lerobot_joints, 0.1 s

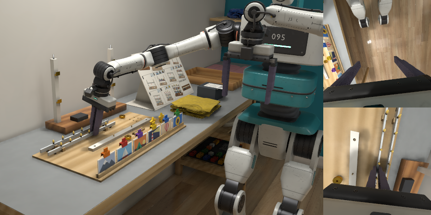R joints 55 52 -48 55 -126 86 -5, 520 -577 29, 1 -22 -98, 2 -98 22, 8. L joints 103 11 -85 85 102 -98 76, 440 -5 262, 0 0 -100, 0 100 0, 128. Torso joints 342. Base. Camera 1504 334 574, -81 -49 -31, -53 85 3
{"right_j1.pos": 54.7, "right_j2.pos": 52.5, "right_j3.pos": -48.3, "right_j4.pos": 54.9, "right_j5.pos": -126.2, "right_j6.pos": 86.4, "right_j7.pos": -5.1, "right_grip.pos": 6, "left_j1.pos": 102.7, "left_j2.pos": 10.6, "left_j3.pos": -85.4, "left_j4.pos": 85.4, "left_j5.pos": 102.0, "left_j6.pos": -97.8, "left_j7.pos": 76.2, "left_grip.pos": 100, "t1.pos": 342.0, "forward.pos": 0.0, "left.pos": 0.0, "turn_left.pos": 0.0}

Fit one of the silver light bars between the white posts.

{"right_j1.pos": 54.7, "right_j2.pos": 52.5, "right_j3.pos": -48.3, "right_j4.pos": 54.9, "right_j5.pos": -126.2, "right_j6.pos": 86.4, "right_j7.pos": -5.1, "right_grip.pos": 0, "left_j1.pos": 102.7, "left_j2.pos": 10.5, "left_j3.pos": -85.4, "left_j4.pos": 85.4, "left_j5.pos": 102.0, "left_j6.pos": -97.8, "left_j7.pos": 76.2, "left_grip.pos": 100, "t1.pos": 342.0, "forward.pos": 0.1, "left.pos": 0.0, "turn_left.pos": 0.0}
